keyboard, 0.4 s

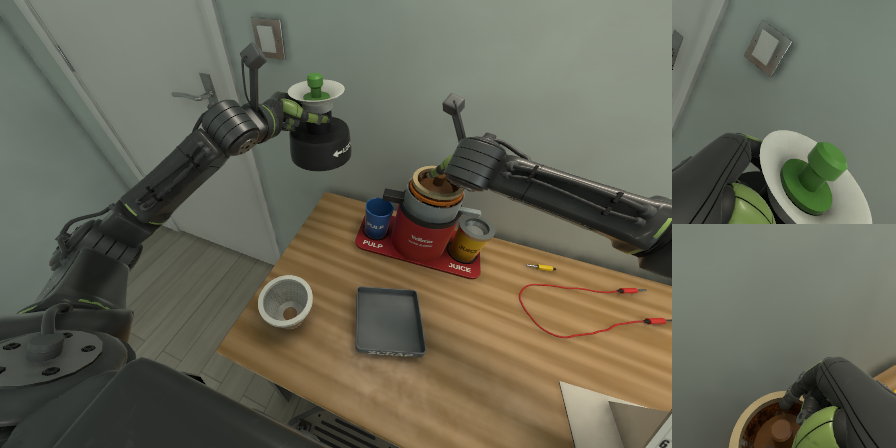R 244 348 488, -25 74 62, 93 0 38, 25, tips 15 19 124, 15 74 126, 6 44 75, -10 40 66, -21 39 59. L -43 243 558, 83 34 43, 46 0 -89, 52, tips 16 -13 124, 24 -79 126, 6 -80 125, -10 -43 56, -22 -41 51. Base. Head 21 47. Camera 612, 0 73 68, 100 0 0

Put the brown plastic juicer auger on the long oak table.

R> d1 f11 x9 thumb 0 5 0 index 0 -8 0 L> e1 x15
